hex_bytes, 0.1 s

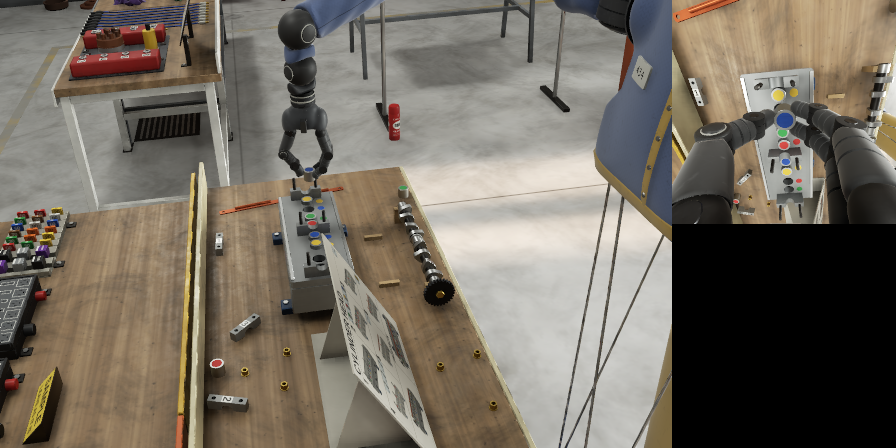R -116 866 1675, 0 100 1, 100 0 -1, 18, tips 0 -23 176, 15 18 178, -15 18 178. Base. Camera 1081, -3 52 85, 100 5 0

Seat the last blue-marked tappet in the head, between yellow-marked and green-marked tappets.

7C07ED8BD800800800FA9800800800800800800800800800800800800
